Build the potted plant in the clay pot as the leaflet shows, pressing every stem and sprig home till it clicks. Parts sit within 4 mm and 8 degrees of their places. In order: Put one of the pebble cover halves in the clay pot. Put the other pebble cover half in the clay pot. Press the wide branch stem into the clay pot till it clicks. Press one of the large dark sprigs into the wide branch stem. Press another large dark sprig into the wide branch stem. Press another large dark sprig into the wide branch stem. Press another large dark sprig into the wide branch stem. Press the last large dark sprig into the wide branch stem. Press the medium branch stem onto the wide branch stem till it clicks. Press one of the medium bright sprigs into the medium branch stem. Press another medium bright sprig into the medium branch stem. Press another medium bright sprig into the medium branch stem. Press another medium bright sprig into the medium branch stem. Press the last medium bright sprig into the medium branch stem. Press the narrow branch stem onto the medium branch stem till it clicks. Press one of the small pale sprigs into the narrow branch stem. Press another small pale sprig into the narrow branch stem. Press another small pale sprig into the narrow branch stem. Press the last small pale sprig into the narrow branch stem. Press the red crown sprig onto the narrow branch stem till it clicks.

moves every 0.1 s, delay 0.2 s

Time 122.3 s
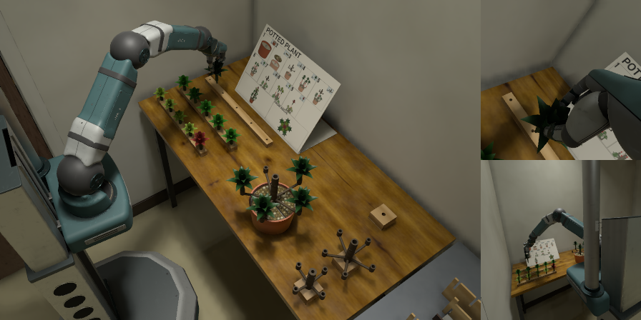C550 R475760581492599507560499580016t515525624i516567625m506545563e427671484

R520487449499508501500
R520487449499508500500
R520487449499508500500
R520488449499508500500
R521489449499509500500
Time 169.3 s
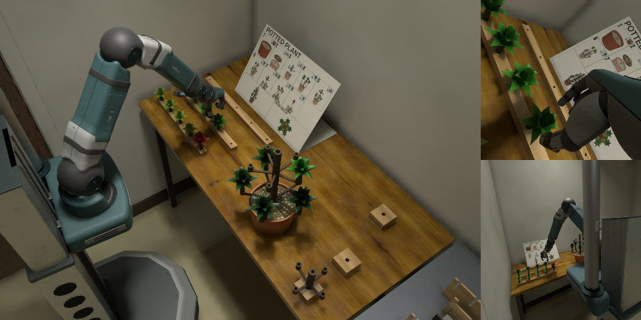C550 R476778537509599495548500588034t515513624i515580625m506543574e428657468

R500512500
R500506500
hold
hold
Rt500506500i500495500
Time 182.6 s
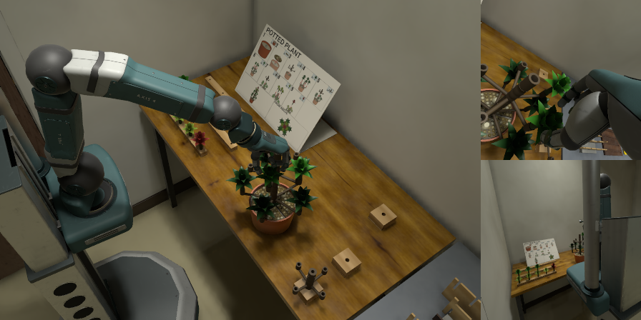C550 R518717426502599489599500514031t515515624i515579625m507544574e405638424

R491488523500495500500
R486498533501493500500
R483507543501491501500
R481512548501490501500
R480517551502489501500
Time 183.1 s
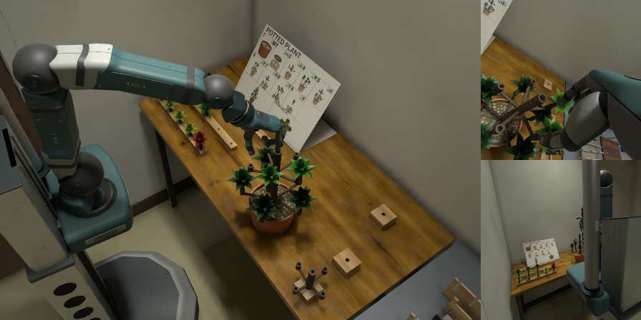C550 R513710437503599490597500523034t515513624i515580625m507544575e399637425

R480519551502489500500
R480520551502490500500
R480522551502490501500
R480523551502490501500
R479524551502490501500
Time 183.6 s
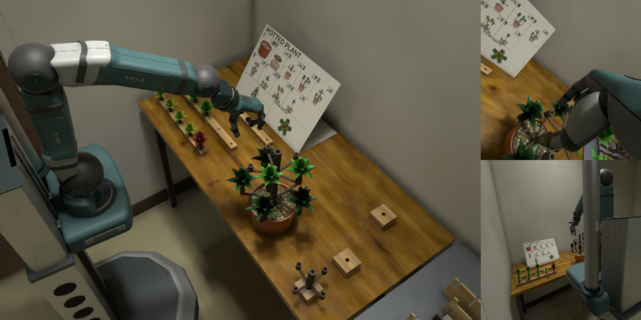C550 R503719463504600493591500542034t515513624i515580625m507544575e397637425

R479524551502490501500
R479525551502490501500
R480526550502491501500
R480526549502491501500
R479527549502491501500
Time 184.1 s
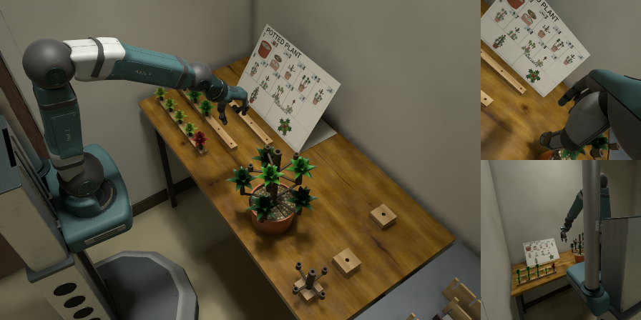C550 R492732488503600496581500558034t515513624i515580625m507544575e403638429

R479527550502491502500
R479527549502492502500
R479527549502492501500
R479527548502492501500
R479528548502492501500
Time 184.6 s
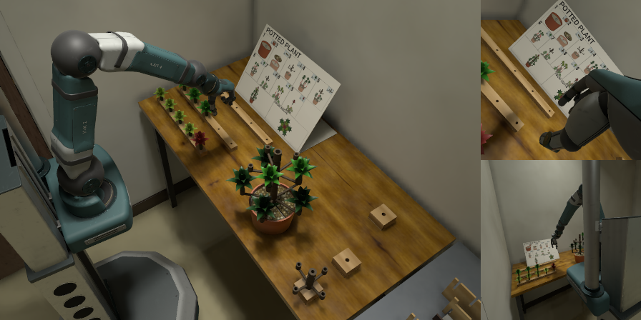C550 R482746513501600499571501570034t515513624i515580625m507544575e412640440

R480529547502493501500
R480529547502493501500
R481528545501493501500
R482527542501494501500
R484525537502495501500
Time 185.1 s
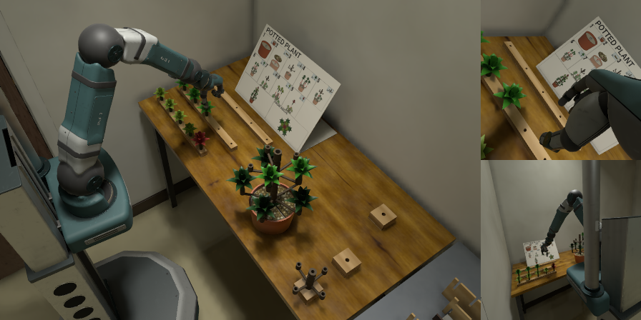C550 R472761537499600500560501580034t515513624i515580625m507544575e420648457

R486521531502496500500
R489517524501497500500
R492513518501498500500
R495508510500499500500
hold
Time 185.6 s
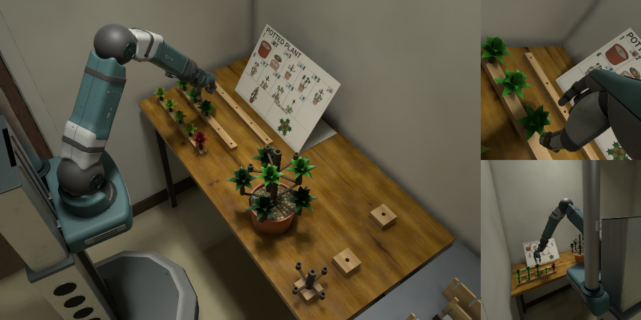C550 R465773554497600501553500585034t515513624i515580625m507544575e423657472

hold
hold
hold
R500507501
R500514501
R500518501500500500500
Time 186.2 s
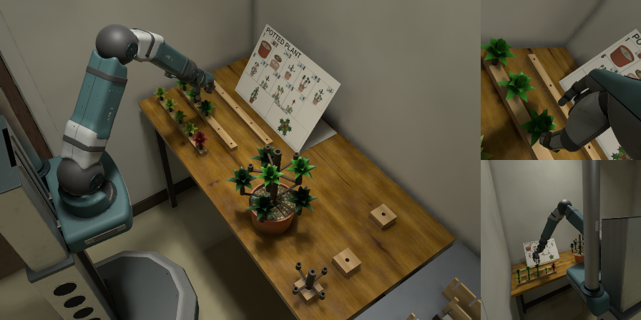C550 R464774555497600501553500585034t515513624i515580625m507544575e423659474

R500518500
R500515499
R500512500
R500506500
hold
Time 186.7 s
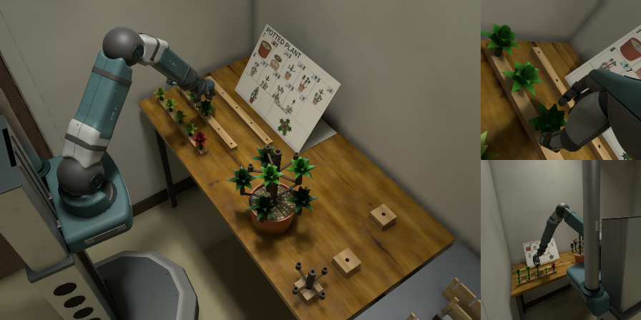C550 R464783556497600501553500585034t515513624i515580625m507544575e426664478

R500500499
Rt500506500i500495500
hold
Ri500495500
Rt500504500i500495500
Rt500503500i500495500
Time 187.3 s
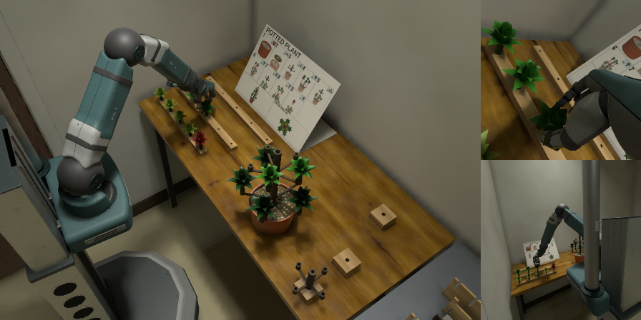C550 R464784556497600501553500585029t515517624i515577625m507544575e426665479

Rt500503500i500495500
Rt500504500i500495500
Ri500496500
Rt500504500i500495500
Rt500504500i500495500
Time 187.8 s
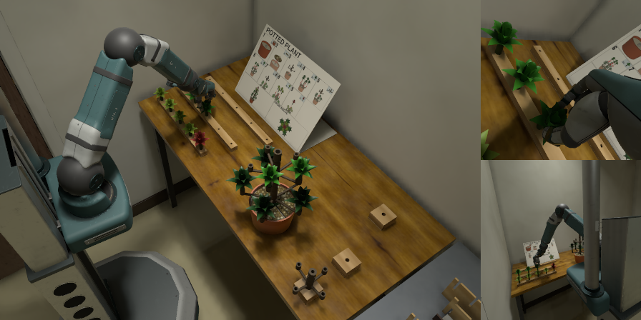C550 R464784556497600501553500585020t516522624i515570625m507544575e426665479

Rt500504500i500495500
Rt500506499i501494499m500500499
Rt501520494i503480493m500500497
Rt503533487i506468485
Rt504538483i507464481m500500497
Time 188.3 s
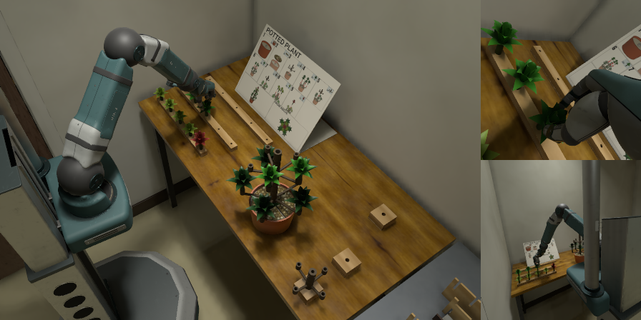C550 R464784556497600501553500585015t516525625i515565626m507544574e426665479

Rt504538483i507464481m500500497
Rt503531488i506469486m500500497
Rt502524492i505475490m500500497
Rt501518494i503480493m500500497
R500494500m500500497
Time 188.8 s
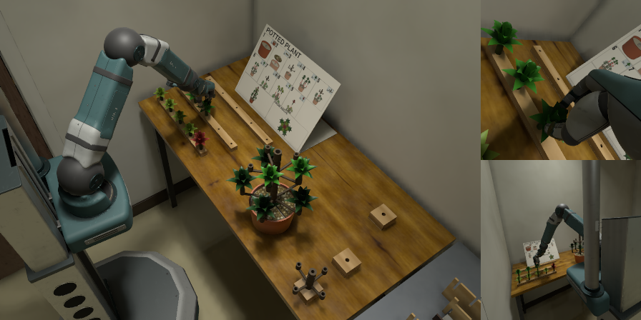C550 R464784556497600501553500585011t516528624i516564625m507544569e426665479

R500483500t506518494m500500497
R503474496500501500500
R508468489500502500500i503481493m500500497
R514465480500504500500
R519464473500506500500
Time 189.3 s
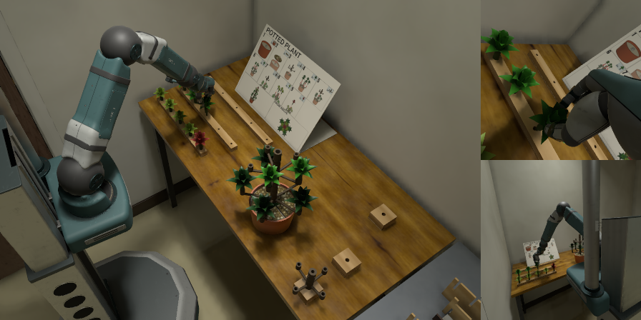C550 R465778555497600502553500585012t516527624i515563625m507544565e425661476

R523465468500508500500t502522493i503479492m500501499
R525467465500508500500t503526492i504475490
R526468464499509500500t503530489i505471487
R527469462499509501500t504534486i502467483
R528470461499509500500t507536484i499463480
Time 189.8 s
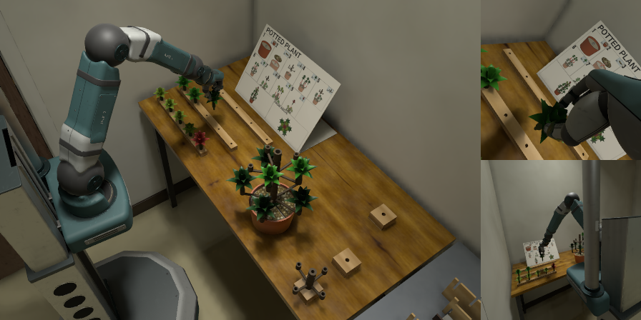C550 R475759541498600503563499578012t516528624i519563625m507545562e422650460

R529471462500509500500t508540480i506460477
R529472461500510500500i507461478
R529473460500510500500
R529473460499510500500
R529474460499510500500
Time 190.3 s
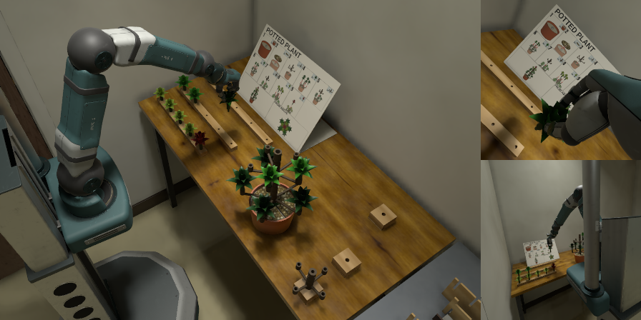C550 R489743521498600503575500566010t516529624i516563625m507545562e418643446

R530475459500511500500
R530475458500511500500
R530475457499511500500
R530477457499511500500
R531478457500511500500t503539481
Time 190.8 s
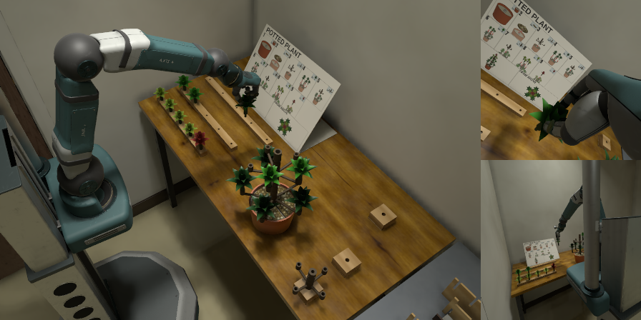C550 R504729500498600504587500550010t518529623i515563625m507545562e414640437

R531480457500511500500
R531481456500511500500
R531482455499510500500
R530485456499510500500
R529489458500510500500
